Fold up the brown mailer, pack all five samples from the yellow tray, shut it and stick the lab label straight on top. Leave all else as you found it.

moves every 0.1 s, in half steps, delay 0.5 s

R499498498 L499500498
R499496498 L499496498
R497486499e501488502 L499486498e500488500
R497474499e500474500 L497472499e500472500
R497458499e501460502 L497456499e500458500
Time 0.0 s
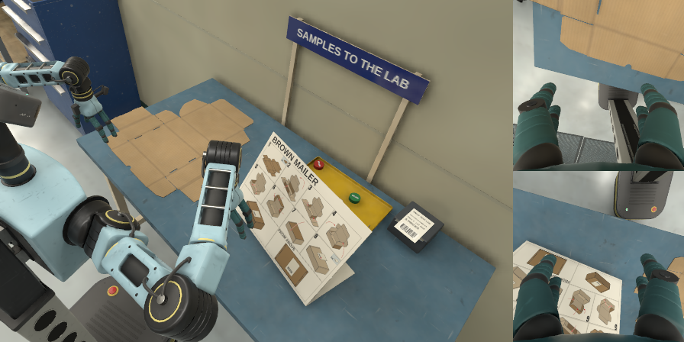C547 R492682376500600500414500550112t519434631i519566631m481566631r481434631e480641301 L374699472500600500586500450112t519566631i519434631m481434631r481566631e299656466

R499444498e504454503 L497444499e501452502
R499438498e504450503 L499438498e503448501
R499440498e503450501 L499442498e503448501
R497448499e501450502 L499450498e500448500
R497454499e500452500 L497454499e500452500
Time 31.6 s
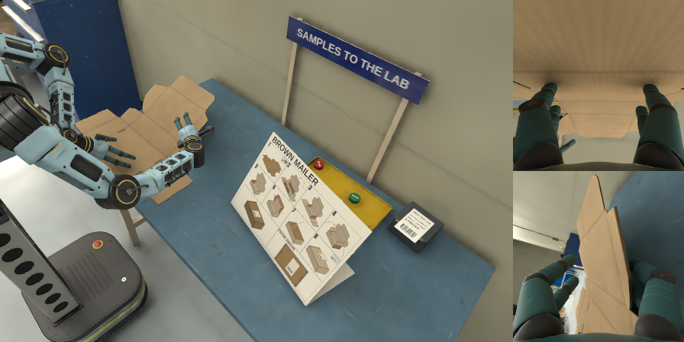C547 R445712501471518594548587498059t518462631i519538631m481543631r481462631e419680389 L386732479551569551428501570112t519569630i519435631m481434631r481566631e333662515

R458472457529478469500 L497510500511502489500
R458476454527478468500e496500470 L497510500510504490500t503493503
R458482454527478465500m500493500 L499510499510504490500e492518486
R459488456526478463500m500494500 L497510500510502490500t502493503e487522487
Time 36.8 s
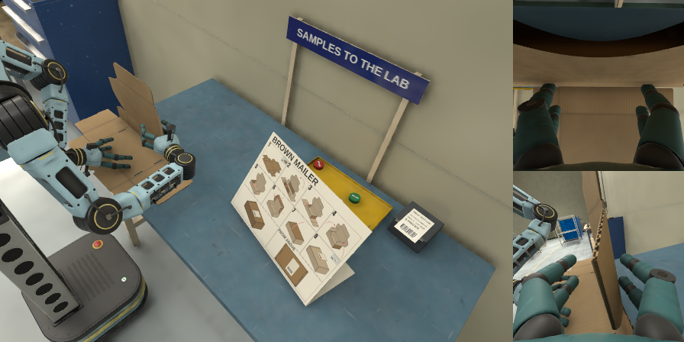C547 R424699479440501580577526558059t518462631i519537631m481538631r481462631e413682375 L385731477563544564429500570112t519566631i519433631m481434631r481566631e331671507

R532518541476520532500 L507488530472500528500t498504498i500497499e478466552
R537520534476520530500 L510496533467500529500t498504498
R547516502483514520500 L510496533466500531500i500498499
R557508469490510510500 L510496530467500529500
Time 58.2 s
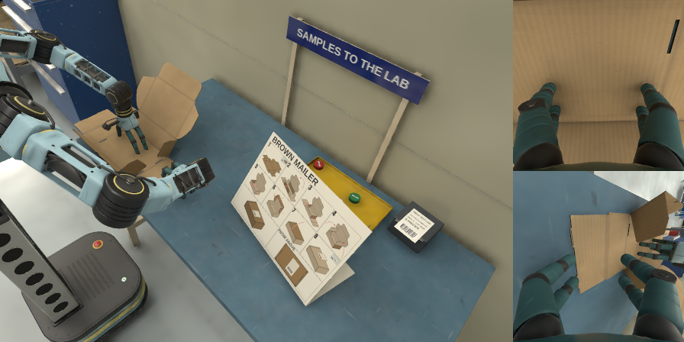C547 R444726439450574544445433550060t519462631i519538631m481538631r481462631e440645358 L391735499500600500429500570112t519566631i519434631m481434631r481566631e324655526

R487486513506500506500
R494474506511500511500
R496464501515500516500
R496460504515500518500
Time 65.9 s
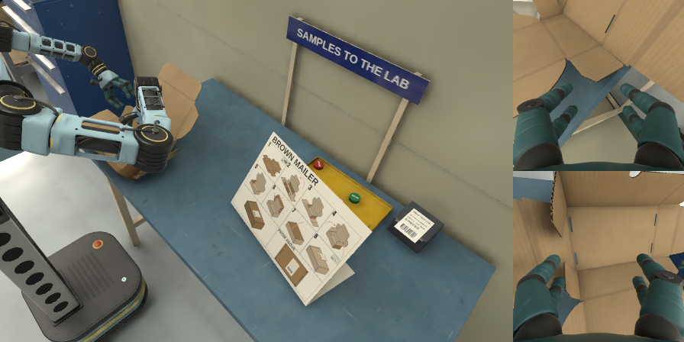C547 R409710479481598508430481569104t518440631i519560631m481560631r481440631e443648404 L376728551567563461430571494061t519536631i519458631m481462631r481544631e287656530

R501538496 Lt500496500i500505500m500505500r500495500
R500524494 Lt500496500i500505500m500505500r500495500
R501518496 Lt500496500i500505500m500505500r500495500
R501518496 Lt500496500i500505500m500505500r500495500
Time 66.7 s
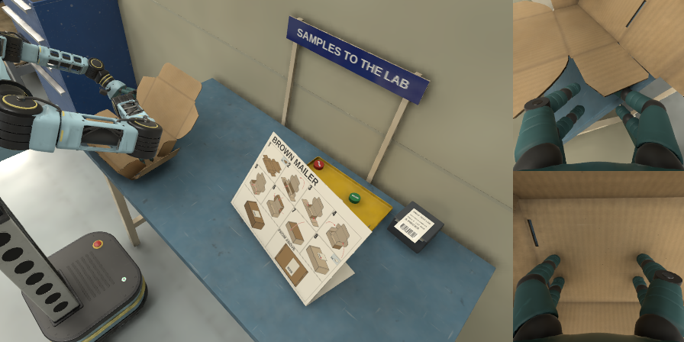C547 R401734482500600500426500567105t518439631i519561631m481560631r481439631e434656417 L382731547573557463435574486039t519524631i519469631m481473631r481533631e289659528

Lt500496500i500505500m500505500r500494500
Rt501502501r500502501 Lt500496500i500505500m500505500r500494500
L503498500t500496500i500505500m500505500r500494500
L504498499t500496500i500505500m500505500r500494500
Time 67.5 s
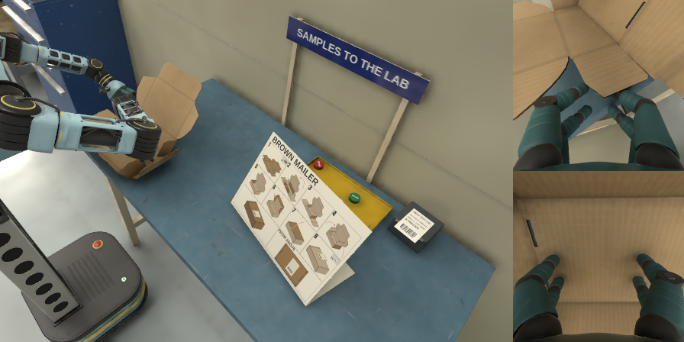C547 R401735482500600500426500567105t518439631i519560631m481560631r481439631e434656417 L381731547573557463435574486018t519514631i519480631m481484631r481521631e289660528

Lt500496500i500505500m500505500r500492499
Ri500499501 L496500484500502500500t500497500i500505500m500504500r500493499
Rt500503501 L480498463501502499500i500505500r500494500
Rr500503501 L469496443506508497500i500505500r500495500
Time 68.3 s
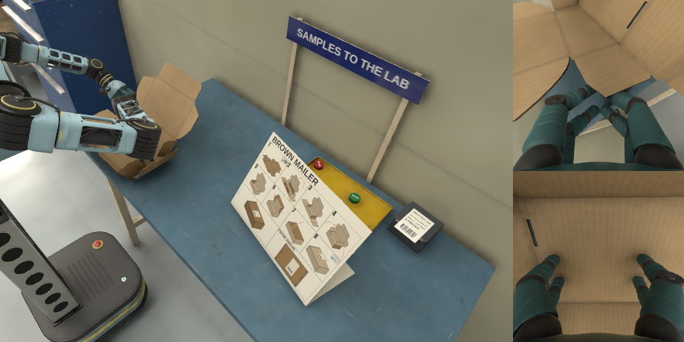C547 R401735482500600500426500567105t519439631i519561631m481560631r481439631e434656417 L381731546573557463435574486000t518505631i519491631m481495631r481510631e288659528

L493474439521540485500t500493497i500512495m500511495r500489495
Rt500504501 L498476443521538485500t500492496i500513494m500513494r500488494
L502480451521538485500t500491495i500514493m500514493r500486493
Ri500497501 L509484455518536485500t500490495i500516492m500515492r500485493
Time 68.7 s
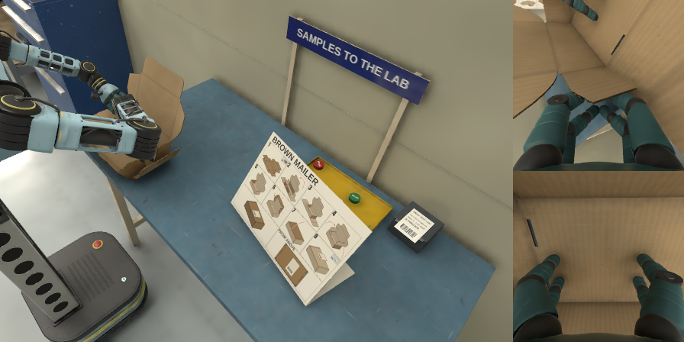C547 R401735482500600500426500567105t519439631i519561631m481560631r481439631e434656417 L376729535571557460436577497000t518505631i519493631m481495631r481508631e279657528

L519488456517532486500t500489495m500516491r500484492
L530492454513524490500
Rm500498500 L544500451t500492496i500513494m500512494r500488494
L558510457t500498499i500504498m500503498r500496498
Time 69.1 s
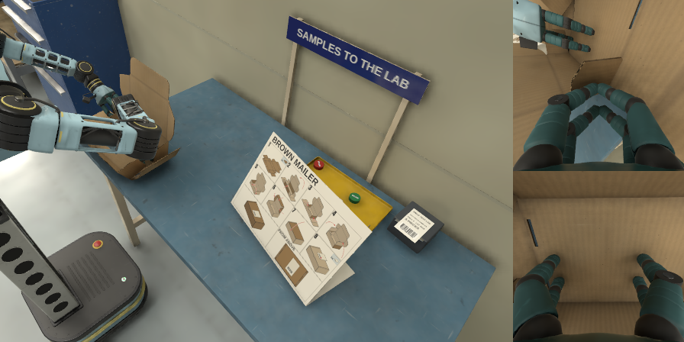C547 R401735482500600500426500567105t519440631i519561631m481561631r481440631e434656417 L374725525566557451445581521000t518504631i519493631m481496631r481507631e277655528

Ri500496501 L567522471500502500500r500497498
L543516489t500498499i500504498m500503498
Rt500504502m500498501 L494496500e494490503
L448480515
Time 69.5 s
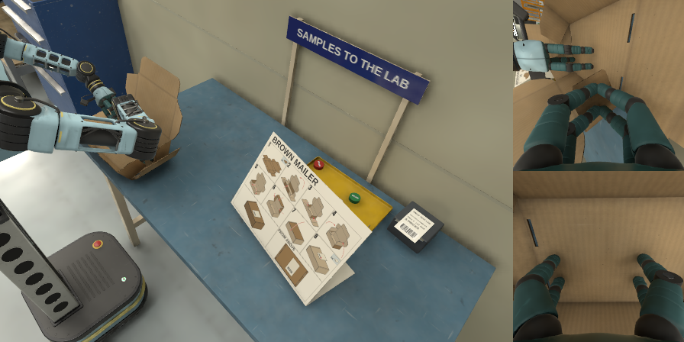C547 R401735482500600500426500567105t519440631i519561631m481561631r481440631e434656417 L377723517561557446457582538000t518504631i519493631m481497631r481507631e280656528

L423476533t500498499i500504498
L418484547
Ri500496502r500504502 L420486556
Rm500498501 L415490539500504497500i500504498
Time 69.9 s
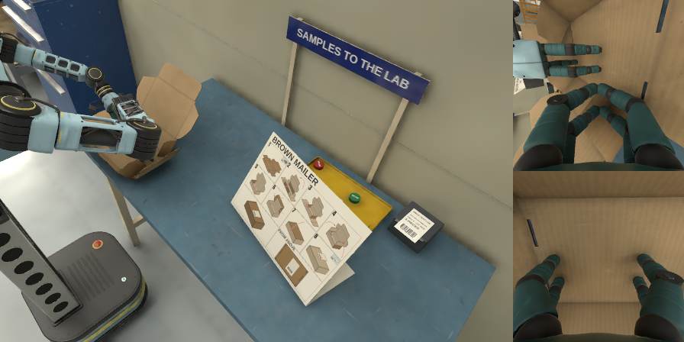C547 R401735482500600500426500567105t519440631i519561631m481561631r481440631e434656417 L386726512561557445458582538000t518505631i519492631m481495631r481508631e286660528

L404488505503510494500
Ri500495501r500504501 L401484463506516489500
Rt500503501i500496501m500497501r500503501 L410476429507520484500m500503498r500497498
Rt500505501i500492502m500492502r500508502 L421468412504524482500
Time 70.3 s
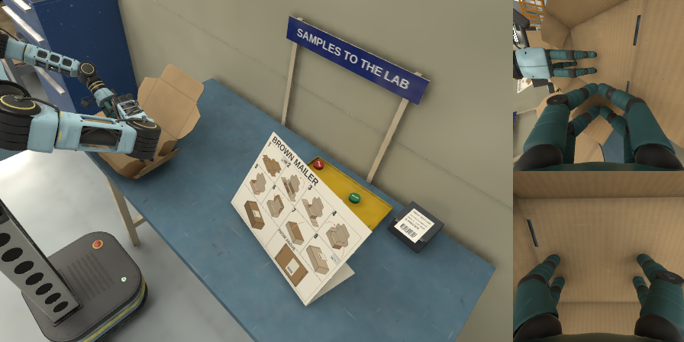C547 R401735482500600500426500567105t518439631i519561631m481560631r481440631e434656418 L374722518561557445457582539000t518505631i519492631m481496630r481508630e276654528

Rt500509502i500486503m500486503r500514503 L427458406502530484500
Rt500511502i500483503m500483503r500516503 L426458408500532486500t500499499r500497499
Rt500510502i500485503m500485503 L420464410499530487500m500503499
Rt500508501i500487502m500487502r500513502 L414482413499526490500
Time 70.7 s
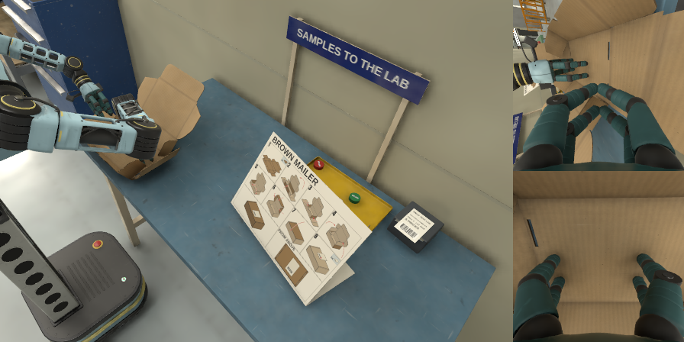C547 R401734482500600500426500567105t518439632i519560631m481560631r481440631e434656417 L358720518560556443463582543000t518505631i519492631m481496630r481508630e264646526

Rt500505501i500491502m500492502r500509502 L410506417500520492500t500498499
Rt500503500i500494501m500495501r500506501 L420538427507512490500
Rt500502501i500496501m500497501r500504501 L437570444514504489500
Rt500501501i500497501m500498501r500502501 L469588471524494487500
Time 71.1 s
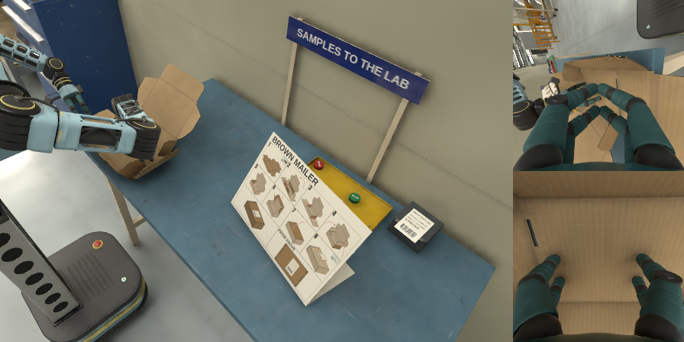C547 R400734483500600500426500567101t518441632i519559631m481558632r481441632e434656418 L345713503556552436478584549000t518506631i519492631m481495630r481509630e256636524

Rt500500501i500498501m500499501 L504594504530488487500
Rt500499500i500499500m500499500r500501500 L524574519530486490500
Rm500500501 L523544517
Rm500501500r500500499 L511518509
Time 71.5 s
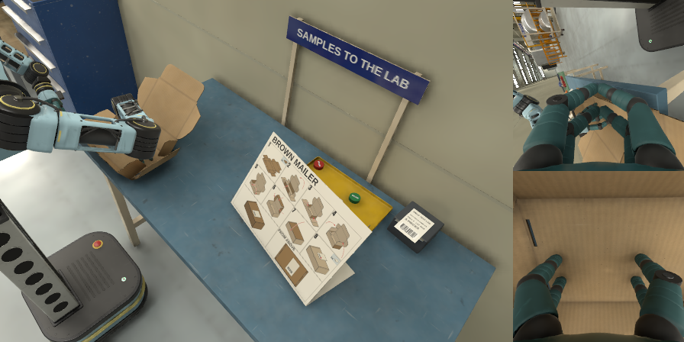C547 R400734483500600500426500567100t518442631i519558631m481558632r481442632e434656417 L330715490552550431488584553000t518506631i519493631m481495630r481509630e252630522

Ri500500501 Lr500496499
Rt500499500
hold
Rr500499501 L513498507i500503498
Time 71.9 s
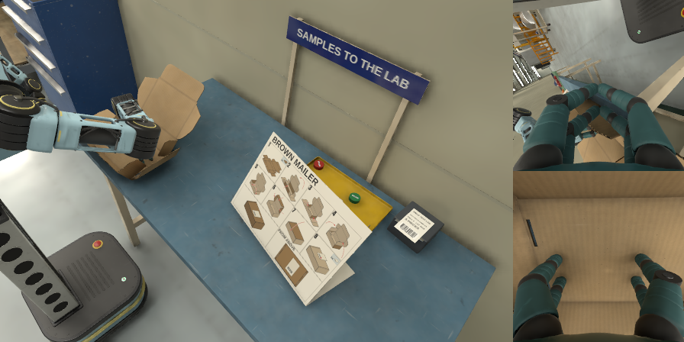C547 R400734483500600500426500567100t518442632i519558631m481558632r481442632e434656418 L330730490560556443491576565000t518506631i519493631m481495630r481509630e253637521

L530496524e511506509
L549494539499498501500
L562492546496494504500
Rt500499500 L568490540491490508500
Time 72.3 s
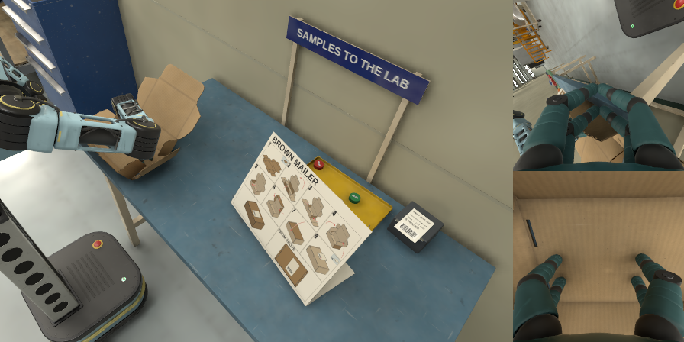C547 R400734483500600500426500567101t518442632i519559632m481558632r481442631e434656418 L331731491561557445490574566000t518506631i519493631m481495630r481508630e253638521

L569488536489488511500
L572486530484484515500
L575484527481482518500
L575484522479478521500
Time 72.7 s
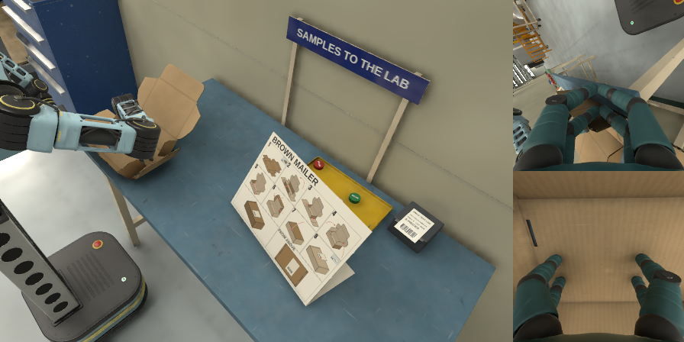C547 R400734483500600500426500567101t518442632i519559632m481558632r481441632e434656417 L337731496561557445489575565000t518505630i519492630m481495630r481508630e256640522

L571486512476476521500
L566488499476478521500
L562492489480480517500i500504499
L560496475487486513500
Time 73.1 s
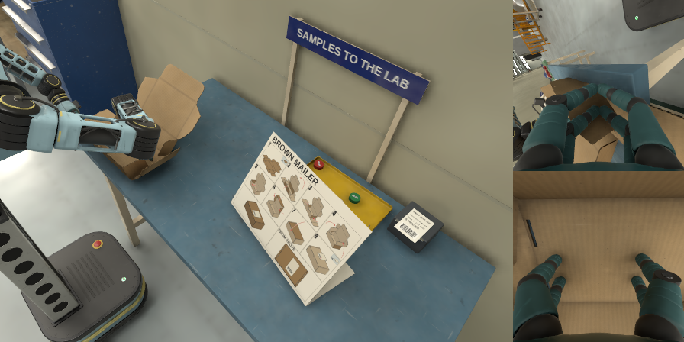C547 R400734483500600500426500567101t518442632i519559632m481558632r481441632e434656417 L349728501561557445478579557000t518505630i519492630m481495630r481508631e260645524

L555502459493492507500i500503499e538520510
L547506445
L530514434
R503498494 L512510458
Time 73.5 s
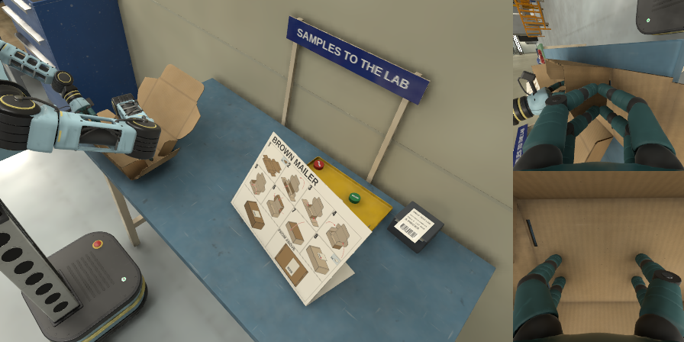C547 R400734483500600500426500567101t518442632i519559632m481558632r481441632e434656417 L360726503561557445462582542000t518506630i519493630m481495630r481508631e266649526

R503460494 L497498508
R514422494494500503500t500504501i500493501m500492501r500506501 L483486554
R533390493487500510500t500508501i500486501m500486501r500513501 L461484575
R554384492477500514500t500512502i500481502m500480502r500520502e530442499 L443488576
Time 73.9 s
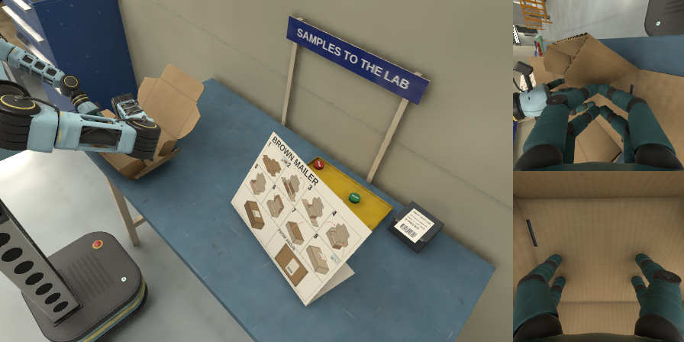C547 R400734483500600500426500567101t518442632i519559632m481559632r481441632e434656418 L368727495561557445458582538000t518506631i519493630m481495630r481508631e272652527

R569384493473500518500t500506499i500496499m500496499r500504499e524440507 L436490574
R585402498473500518500t500506498i500495498m500494498r500505498 L442488569504502507500t500501499i500500499m500501499r500499499
R600426502474500520500t500506498i500496498m500495498r500504498 L457484565513504518500t500511501i500491501m500490501r500508501
R616464506477500520500t500510499i500492499m500491499r500507499 L478478549520506531500t500521501i500481501m500479501r500518501
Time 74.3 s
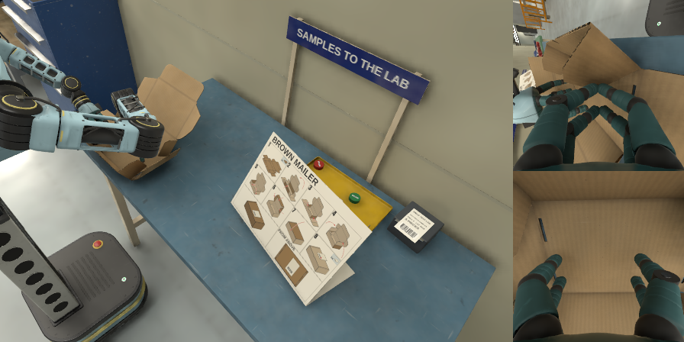C547 R403724482499600498426501567092t518445632i519553633m481553632r481446633e437652416 L366726500561557445457582538000t518506630i519493630m481495630r481508631e270651527

R622504512484500521500t500512500i500490500m500489500r500510500 L505472534525506537500t500522501i500479501m500477501r500520501
R602526512490500515500t500512500i500489500m500488500r500511500 L525468517527506538500t500514500
R562524506496500510500t500512500i500488500m500488500r500511500 L538466505528504537500i500493500
Rt500505500i500494500m500495500r500511500 L541466493531504537500t500501500e551496526
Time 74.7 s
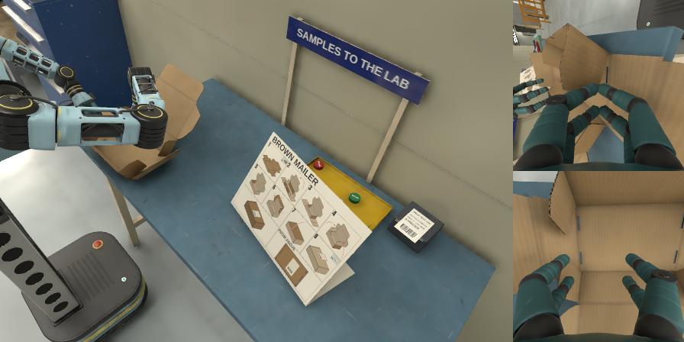C547 R416707482489598483426503567072t518455631i519543632m481542631r481456632e440643417 L356724512558561446455580541002t518509630i519491630m481493630r481510631e265645527

Rt500505500i500494500m500496500r500506500 L540466483532502536500m500499500r500500499e559500526
Rt500502500i500496499m500496499r500503499 L534466478534502534500t500499500e565498526
Rt500507499i500490498m500489498r500508498 L531466475535500533500m500501500e568502523
Rt500502500i500496499m500496499r500505499 L527466473535498533500t500499500i500501500e573506520
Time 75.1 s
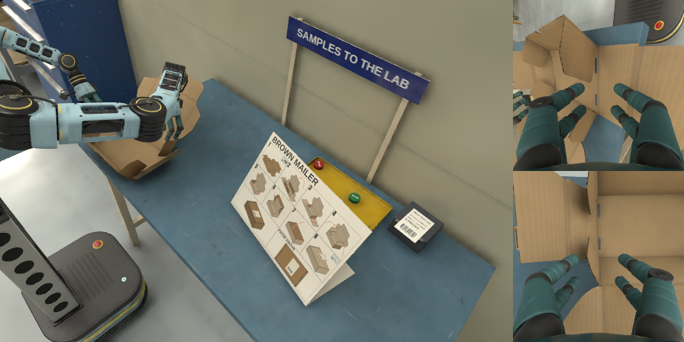C547 R433709484478594475426501567046t518469631i519532632m481529631r481468632e438643422 L358720517541579454441562553042t518530631i519471631m481472632r481529632e268641530

Ri500501500m500502500r500500501 L523466469537498531500
Ri500503501r500497501 L519468468537498529500
L514468466537498529500
L509474472531498523500
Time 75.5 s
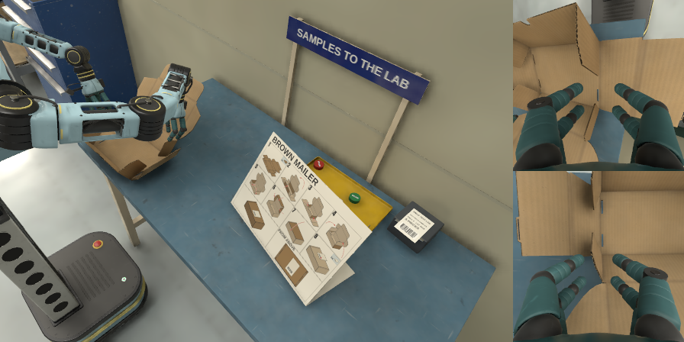C547 R434709484478594475426500567034t518475631i519525631m481523631r481475631e438643422 L363715515523593470432537563042t518529631i519471631m481471631r481529631e278641534

L504484482520498514500
hold
hold
hold
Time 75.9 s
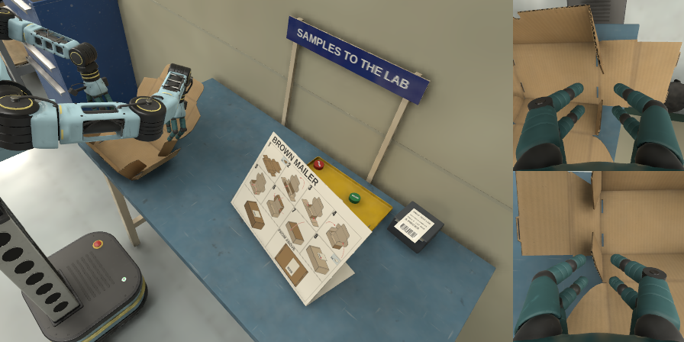C547 R434709484478594475426501567033t518475631i519525631m481524631r481475631e438643422 L367709510506599491427511567041t518528631i519472631m481472631r481528631e291642537

hold
hold
hold
R501498496 L499500496
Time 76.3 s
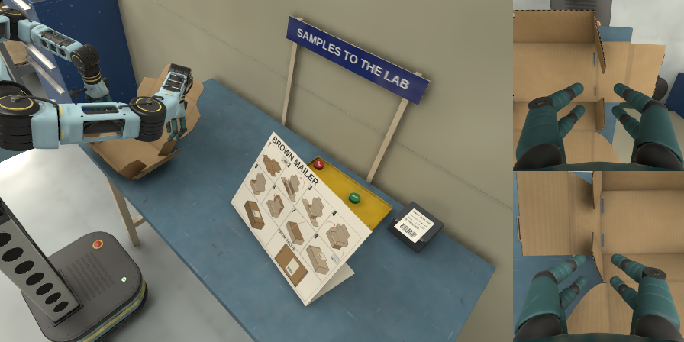C547 R434709484478594475426500567034t518475631i519525631m481525631r481475631e438643422 L367707508500600500426500567041t518528631i519472631m481472631r481528631e297642537

hold
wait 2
R500502500497500503500t500501500i500498500r500502500
R500508500494498506500t500505500i500495500m500496501r500505500
R496528496
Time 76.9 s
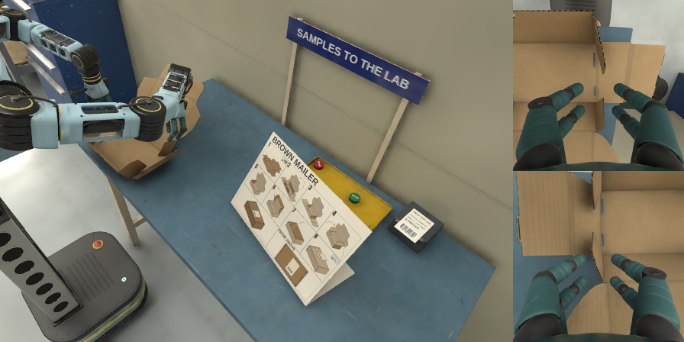C547 R434709483478594475426500567034t518475631i519525631m481525631r481475631e438643422 L367708508500600500426500567041t518528631i519472631m481472631r481528631e297642537

R489546486t500503500m500496500
R483560480t500504499i500493498m500494498r500508498
R482562479t500505500i500494500m500494500r500506500
R486544486r500505500
R490524493t500504501i500496501m500497501r500504501
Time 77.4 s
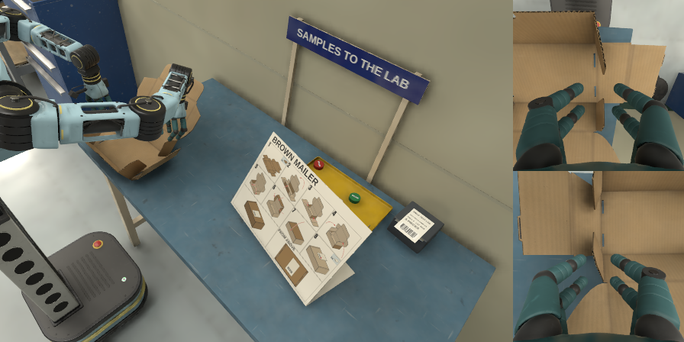C547 R434710484476593473425500567028t518478631i519523631m481524631r481478631e436644424 L367708508500600500426500567041t518528631i519472631m481472631r481528631e297642537

R493506499t500505500i500495500m500495500r500505500
R494500500t500505500i500495500m500495500r500505500
R496498501t500506500i500494500m500495500r500506500
R496498501t500505500i500495500m500495500r500505500
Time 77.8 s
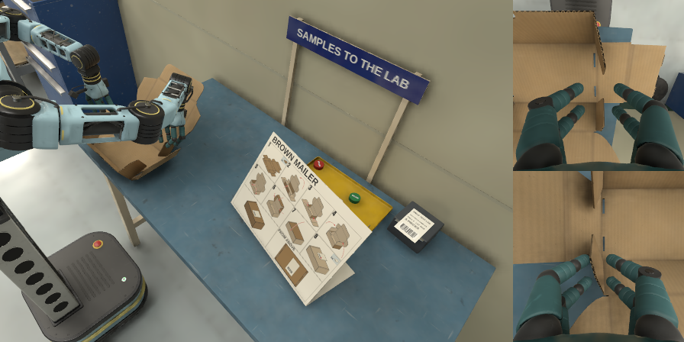C547 R432720481476593472425500566017t518483631i519516631m481517631r481484631e435649423 L367708508500600500426500567041t518528631i519472631m481472631r481528631e297643537

R496498501t500506500i500495500m500495500r500505500
R494500500501500499500t500503498i500495498m500495498r500505498
R490500493510500490500t500510494i500485492m500485492r500514492e517492477
R487500484520500480500t500516491i500475485m500476486r500523486
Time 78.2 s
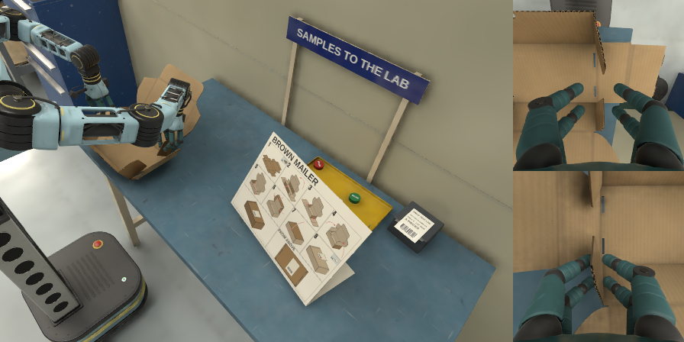C547 R431722481476593472425500566006t518489631i519511631m481513631r481489631e435649423 L367708508500600500426500567041t518528631i519472631m481472631r481528631e297643537

R483498477530500473500t500517490i500474483m500474484r500525483
R480498474534500472500t500517491r500524484
R478500474534500472500
R479502476534500472500 L497502497t500499500i500501500m500501500
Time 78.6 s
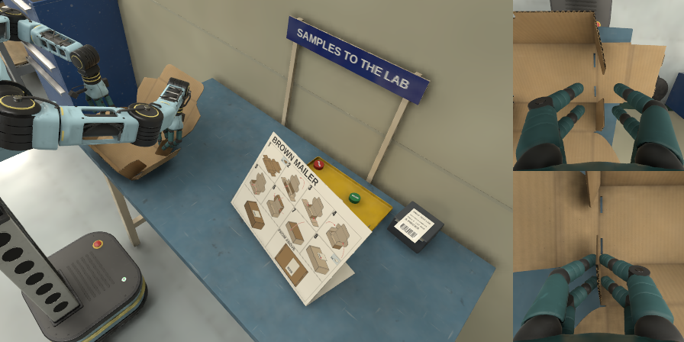C547 R430722482476593473425500566000t518492631i519508631m481510631r481494631e435649422 L367708508500600500426500567041t518528631i519472631m481472631r481528631e297642537

R478506477534500472500 L494516494500498500500t500495499i500508498m500508498r500493499
R480508477534500472500 L492534491t500495500i500505500m500505500r500496501
R480510477533500471500 L494556491t500496500r500496501
R482510479533500471500 L496570493t500494499i500508499m500508499r500493499
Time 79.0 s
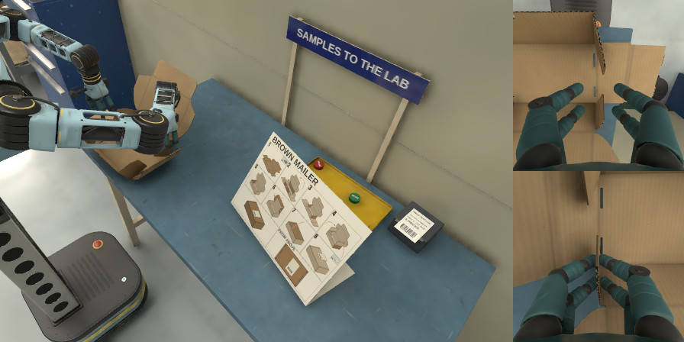C547 R428722479492599489425501566000t518494630i519506630m481508630r481495630e442647410 L367708508500600500426500567041t518528631i519472631m481472631r481528631e297642537

R480512480533498471500 L499578496t500499500i500501500m500501500r500499500
R482512481533498473500 L499576499t500495500i500505500m500505500r500495500
R486510486524500482500 L499552499i500504500m500504500
R492504491513500490500 L500526497t500495500r500496500
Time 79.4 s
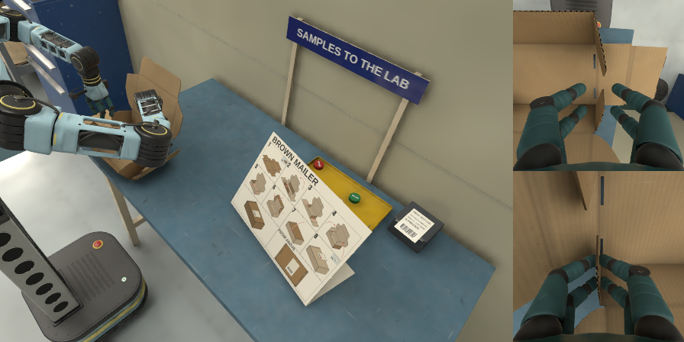C547 R425723476509599509425501567000t518494630i519506630m481508630r481495630e444648400 L366711507500600499425500567031t518524631i519477631m481476631r481525631e297644536

Lt500495500i500504500m500505500r500495500
Lt500495500i500504500m500504500r500495500
L500498497t500495500i500504500m500504500r500495500
L501498496t500495500i500504500m500504500r500495500
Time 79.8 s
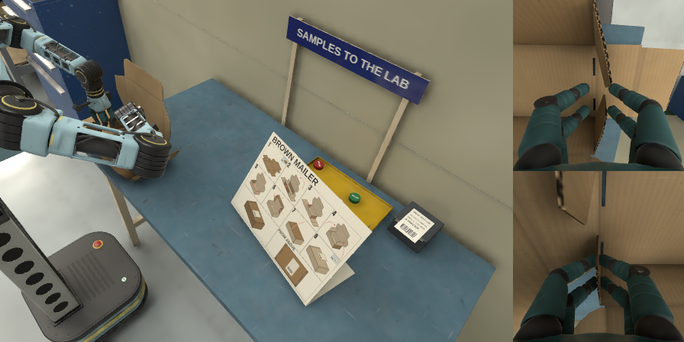C547 R422725473525593527425501566000t518494630i519506630m481508630r481495630e444651394 L366724507500600499425500567023t518520631i519481631m481481631r481520631e298649534

Lt500495500i500504500m500504500r500495500
Lt500495500i500504500m500504500r500495500
L500500497t500495500i500504500m500504500r500495500
Rt500512494i500480489m500481490r500519490 L501500496t500495500i500504500m500504500r500495500
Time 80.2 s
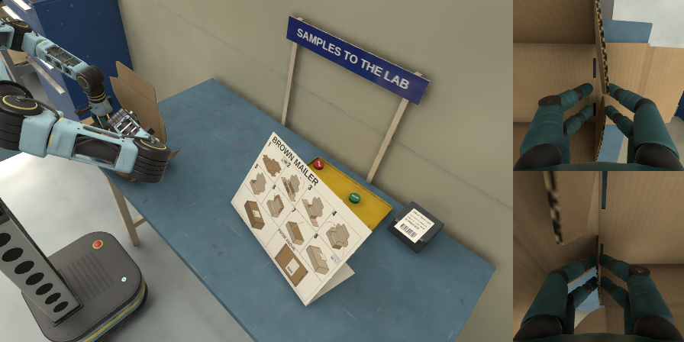C547 R422725472527591530425500566000t518494630i519506630m481508630r481495630e444651393 L367726507500600499425500567012t518514631i519486631m481486631r481515631e298650534

Rt500504498i500493497m500493497r500507497 Lt500500499i500499500m500504500r500494500
Rt500499500i500501500m500501500r500499500 L501498496t500496498i500505498m500504498r500495498
Rt500497500i500503500m500503500r500497500 Lt500489495i500516492m500514493r500485492
Rt500495500i500505500m500505500r500495500 L500500497t500483491i500525486m500524486r500476485
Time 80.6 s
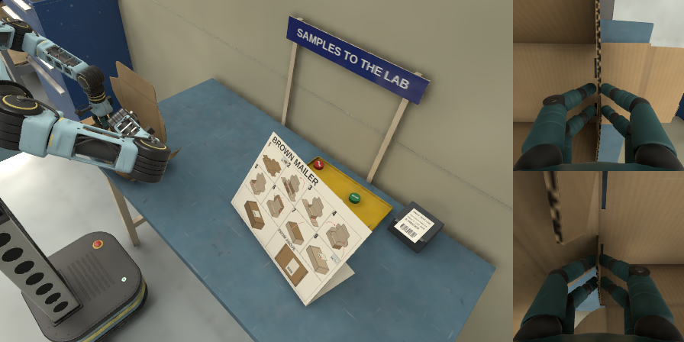C547 R422725472527591530425500566000t518494630i519506630m481508630r481495630e444651393 L367726506500600500425500567002t518508631i519490631m481490631r481510631e298650534

Rt500494500i500507500m500506500r500493500 L501508501t500482490i500528483m500527483r500473483
Rm500504500r500494500 L501518501r500474483
Ri500503500 L501526501503500497500
L501532501507500496500m500525484r500475484
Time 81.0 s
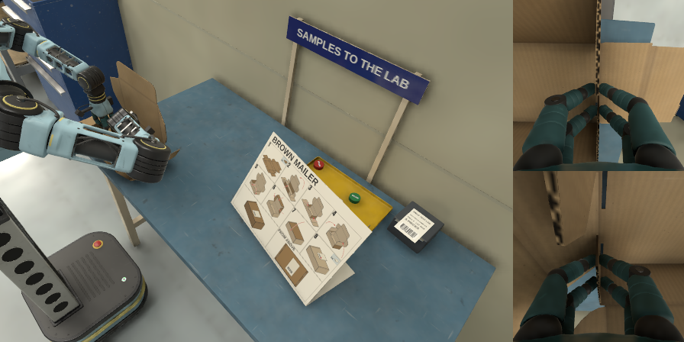C547 R422725472527591530425500566000t518492630i519508631m481510631r481493631e444651393 L367726506500600500425500567000t518506631i519491631m481492631r481508632e299650534

L501540504509500494500i500527484
R501496501t500500501 L500546506510500493500
R493474496 L496548504516500487500
R486452486e510478490 L492544500521500482500e487514493
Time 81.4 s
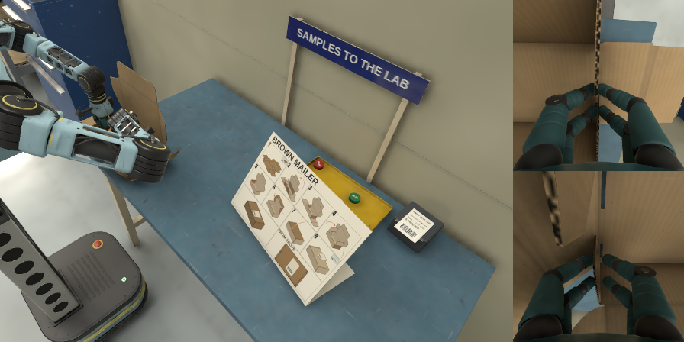C547 R422725472527591530425500566012t518486630i519514631m481515631r481487631e444651393 L368727506500600500425501567000t518505630i519492630m481493630r481506631e299651534

R485454484 L490536499518500485500
L490530499
R497492500
hold
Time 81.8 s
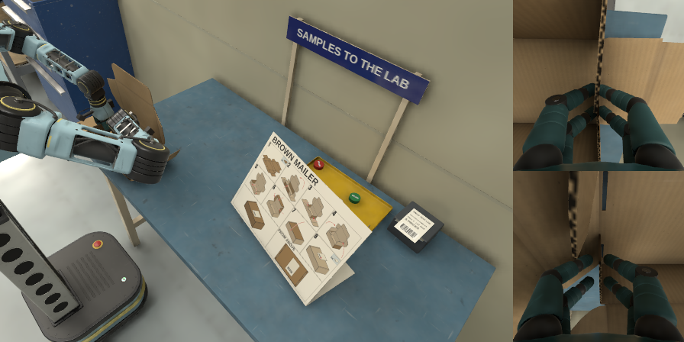C547 R422725472527591530425500566013t518485631i519515631m481515631r481485631e444651393 L369730506505600505425500567000t517504630i519492631m481494629r481506630e299652533

hold
hold
hold
R499500504
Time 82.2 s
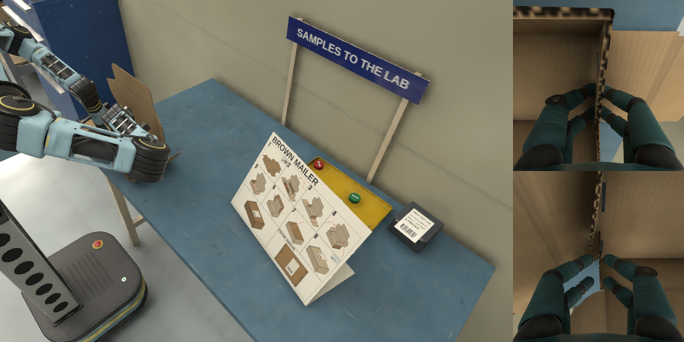C547 R420718470527591531425500566013t518485631i519515631m481515631r481485631e445648392 L369732507514598516425500567000t518504630i519492631m481493629r481506629e297653533

hold
hold
R499498504
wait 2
R499500501
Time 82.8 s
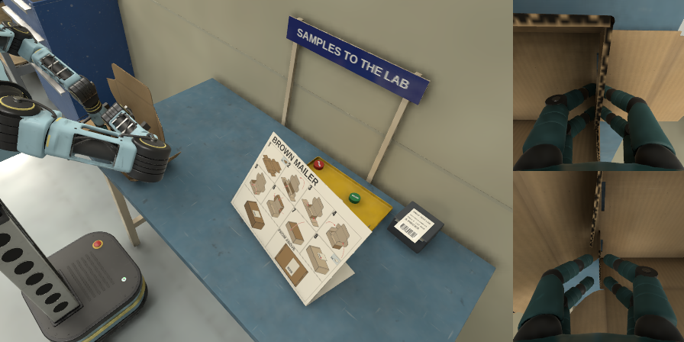C547 R420719470527591530425500566013t518485631i519515631m481515631r481485631e445648392 L369732507515598516425500567000t518504630i519492631m481493629r481506629e297653533

R496492499
R492480494
R494464491499496507500
R500456492497490523500
R507454493498484535500
R511454492500482542500
R513458490505480545500
